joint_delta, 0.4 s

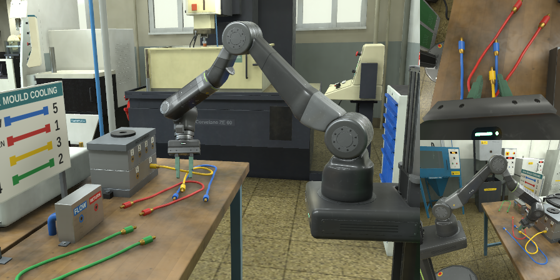R joints 20 57 66 25 72 -128, 584 -164 55, -5 45 -89, 99 11 0, 33. Torso joints 519. Base. Camera 278 1255 527, 14 -96 -23, -99 -14 -3

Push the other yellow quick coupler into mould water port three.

R475502531467419539496 B500500500
